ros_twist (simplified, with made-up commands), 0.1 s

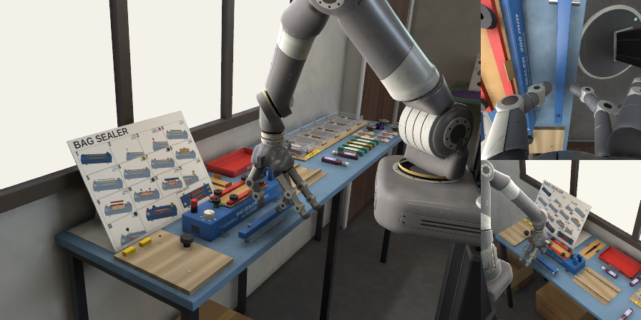R 434 -81 63, -2 1 -100, -95 31 2, 33, tips 0 -29 176, 30 125 157, 0 27 178, -30 123 159. Base. Camera 196 1032 595, 27 -90 -34, -96 -29 3

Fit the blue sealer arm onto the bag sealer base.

twist: {linear: {x: 0.000, y: 0.000, z: -0.041}, angular: {x: 0.00, y: 0.00, z: 0.00}}
gripper: {position: 0.034}
thumb: {thumb_x: 0.000, thumb_y: 0.000, thumb_z: 0.000}
index: {index_x: 0.000, index_y: 0.000, index_z: 0.000}
middle: {middle_x: 0.000, middle_y: 0.000, middle_z: 0.000}
ring: {ring_x: 0.000, ring_y: 0.000, ring_z: 0.000}
cmd_vel: {linear: {x: 0.000, y: 0.000}, angular: {z: 0.00}}
